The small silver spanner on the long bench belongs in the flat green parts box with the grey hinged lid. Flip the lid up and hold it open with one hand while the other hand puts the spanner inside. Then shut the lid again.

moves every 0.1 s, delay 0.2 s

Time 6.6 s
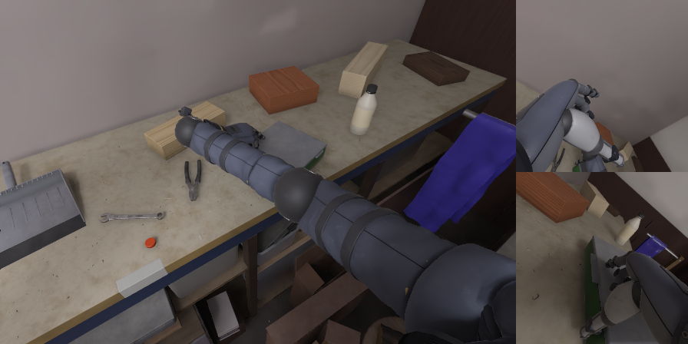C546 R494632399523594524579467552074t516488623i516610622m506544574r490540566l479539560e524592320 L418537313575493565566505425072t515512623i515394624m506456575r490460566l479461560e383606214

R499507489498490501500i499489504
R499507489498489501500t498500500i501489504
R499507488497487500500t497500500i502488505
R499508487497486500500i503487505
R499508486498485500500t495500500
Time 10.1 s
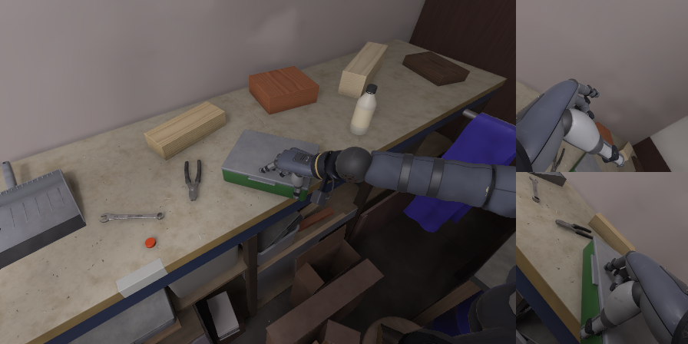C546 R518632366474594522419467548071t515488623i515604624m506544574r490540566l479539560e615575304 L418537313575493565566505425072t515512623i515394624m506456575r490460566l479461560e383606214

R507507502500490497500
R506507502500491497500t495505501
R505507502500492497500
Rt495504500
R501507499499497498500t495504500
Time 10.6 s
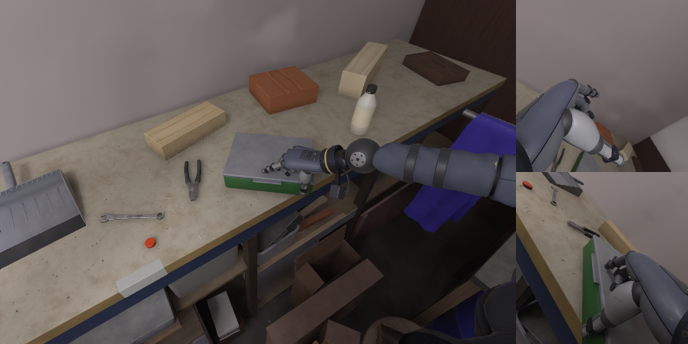C546 R521632367472594519413467535071t514489623i516606624m506544574r490540566l479539560e616573305 L418537313575493565566505425072t515512623i515394624m506456575r490460566l479461560e383606214

R501507499
hold
Rt496503500
hold
Rt497503500
Rt498503500
hold
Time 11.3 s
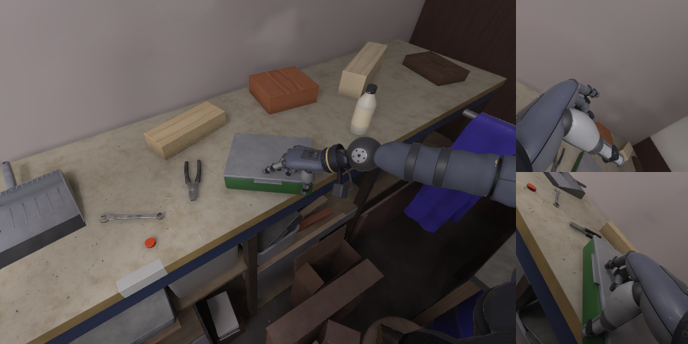C546 R521632367472594518412467535070t515490623i515606624m506544574r490540566l479539560e616573304 L418537313575493565566505425072t515512623i515394624m506456575r490460566l479461560e383606214

hold
hold
Rt498502500
hold
hold
hold
hold
hold
hold
hold
Ri502485504
hold
hold
hold
hold
hold
hold
Ri502486504
hold
hold
hold
hold
hold
hold
hold
hold
Ri503486504
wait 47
Ri502486504
hold
hold
hold
hold
hold
hold
hold
hold
hold
hold
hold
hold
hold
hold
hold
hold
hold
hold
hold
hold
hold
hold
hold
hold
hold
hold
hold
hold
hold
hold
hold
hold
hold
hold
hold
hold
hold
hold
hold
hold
Ri503486504
hold
hold
hold
hold
hold
R500502498 L502506504499501502500t500496501i500504501
R500496496499499498500 L505511507499502503500t500495501
R501491494499501500500i502487503 L506514509499503504500i500505501
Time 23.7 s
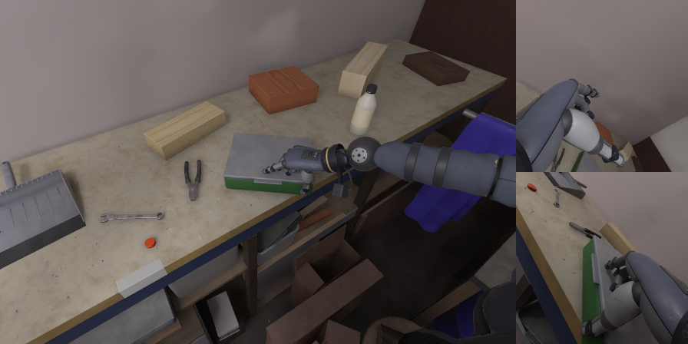C546 R521632366472594518412467534069t515491623i515605624m506544574r490540566l479539560e616573304 L418537313575494565566505425072t515512623i515395624m506456575r490460566l479461560e382605214

R502488494499505502500 L507515509498503504500t500493501i500508501
R503490494498509504500t501498501i500498500 L509517510498503506500t500494500
R504494494497512507500t502496501i498510498 L510520512498504507500t500495500i500505500
R504498495497513508500t502496500i498513497 L510522514498504507500t500496500i500504500
R504500495497514508500i498510497 L510522514498504506500t500495500i500504499
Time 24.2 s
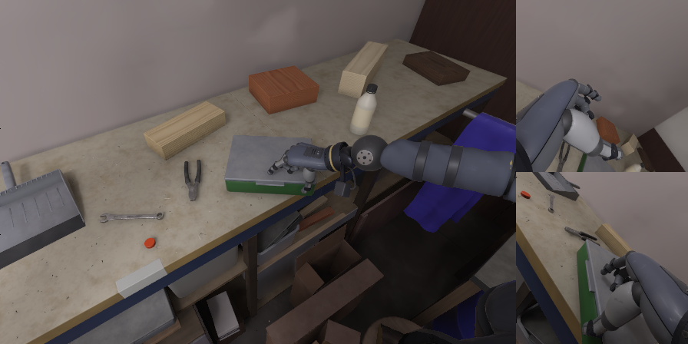C546 R522627363469593518417464544063t514490623i517593627m506544574r490540566l479539560e620569301 L422545318579502561561509421056t515502624i515406626m506456575r490460566l479461560e382605215

R503500495497514509500 L511521514497505506500t500495499i500504497
R504500494497514509500 L511521513497505507500t500495496i500505493
R504501494497514509500i500503499 L511522514498504508500t499495492i499505492
R505501495497515509500 L511524515498504507500t499496493i499504492
R505501495497516510500e505522478 L512524515497505507500t500496493i500504492
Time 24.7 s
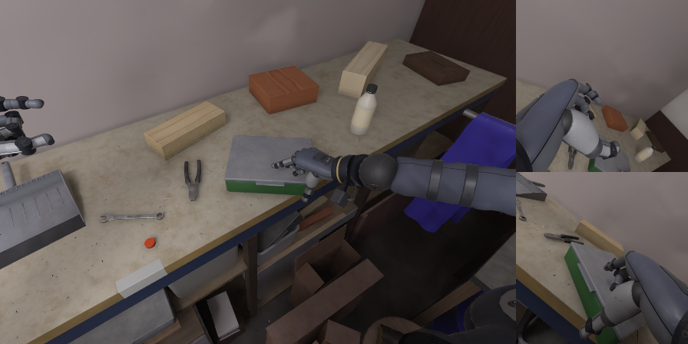C546 R524626360460589522438456564071t515488623i515602625m506544574r490540566l479539560e623574293 L428556325583515554552512416044t516494622i516414620m506456575r490460566l479461560e382604219

R505501495497516510500 L512524515497505508500t501494491i501504493
R505502494497516509500 L512524515497505508500t501494492i501505494
R505501494498516509500 L512524515497505507500t501495494i501505497
R505502495498516510500 L512524515497504508500t500496497i500504498
R506502495497516510500 L513524516498504508500t500495498i500503499
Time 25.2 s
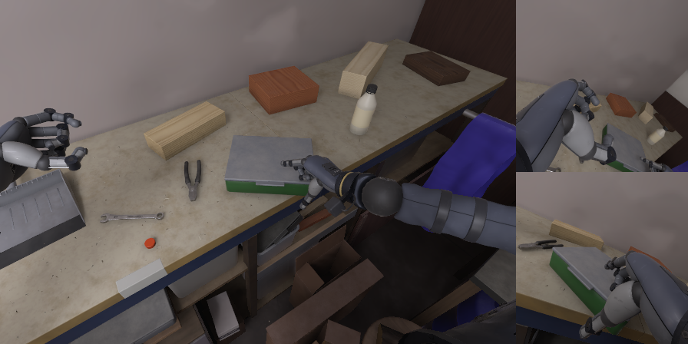C546 R526626358453583530467451581072t515488623i515606624m506544574r490540566l479539560e624588281 L435570333585529545542514411032t516486609i516422609m506456575r490460566l479461560e383604226

R505502494497516509500 L513524516498505508500t500495499i500505500
R505501494498516509500 L512524515497505507500t501495499i501505500
R505502494498516509500 L512524515497505507500t501497500i501505500
R504502494498516509500 L512524515497505508500i501505500
R504502495498515510500e481527477 L512523516497504508500t500499500i500505500
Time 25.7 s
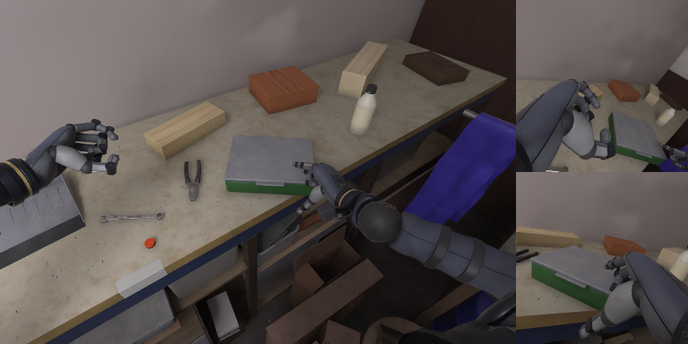C546 R529625355449575542501452588072t515488623i515606624m506544574r490540566l479539560e619605266 L441583341583543535532515406021t516478606i517429608m506456575r490460566l479461560e386605235

R505502495498515510500e480525478 L513523516498504508500t500497500i500505500
R505503494498516510500e477525478 L513524515498505508500t500496500i500505500
R504502494499516510500 L512524515497505507500t501496500i501505500
R503502495499515509500 L512524516497504507500t501496500i501505500
R503503496498515509500 L513524516497504508500t501496500i501505500
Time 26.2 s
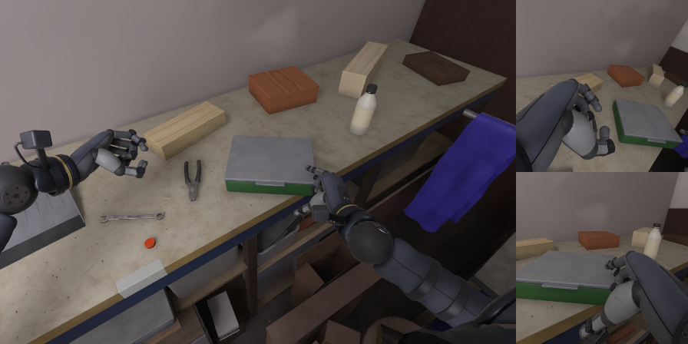C546 R531625353450568554535459584072t515488623i515606624m506544574r490540566l479539560e606619253 L448595349579556525521514403013t517474606i518436608m506456575r490460566l479461560e390605245

R503503496498515510500 L513524516498505508500t500496500i500505500
R502503496499515510500 L513524515498505508500t500496500i500505500e513499520
R502504497499515510500 L513524515498504508500t500496500i501505500
R501504498499516510500 L513524515497504508500t500496500i501505500
R501505498498516511500e465513491 L513524516497505508500t500496500i501505500
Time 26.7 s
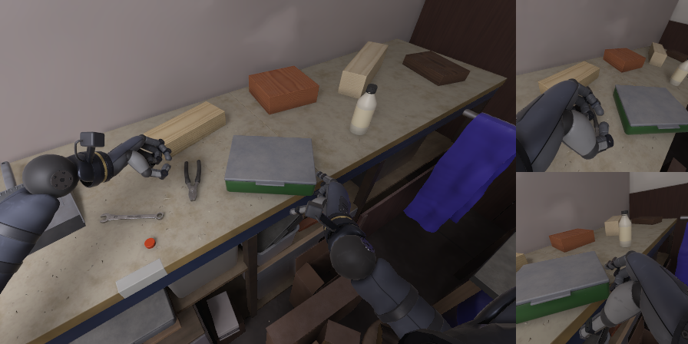C546 R533626351455560566564470571072t515488623i515606624m506544574r490540566l479539560e588630242 L455608357572568516510512401003t518468607i519444608m506456574r490460566l479461560e396605255

R500505499498515511500e471509497 L513524516497505507500t500496500
R500505500499515510500e478507504 L513524516498504507500t500496500
R499506500499515510500e481507509 L513523515498504508500t500496500
R498506502498515511500e482507512 L513522514498505508500t500496500
R497506503498514511500e482506515 L512522514498504507500t500495499
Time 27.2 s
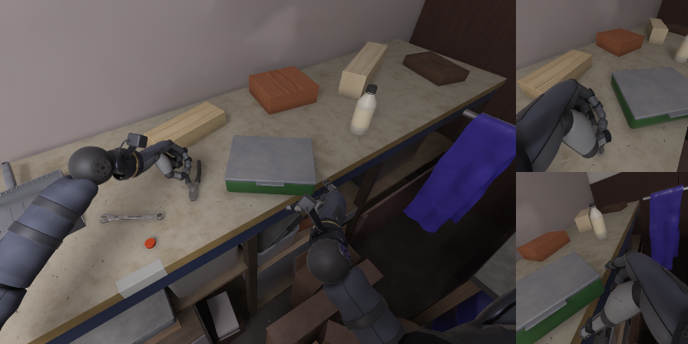C546 R534628351464554576586487550072t515488623i515606624m506544574r490540566l479539560e574635241 L462621366563578506500508400000t518462607i520449608m506456575r490460566l479461560e405603266

R496507504499514510500e483505516 L511520513498503506500t500497497i500504497m500500499l500500499
R496507504499514510500e484504518 L510518511498503505500t500498498i500503498m500500497r500500498l500500497
R495506504498512509500e485503517 L508514510499503505500r500500497l501500497e509487514
R496506504498509507500e488502515 L507514508499503504500m500500497r500500497e506487513
R497504502499505504500e493501510 L504509506499502503500m500500497r500500497l500499498
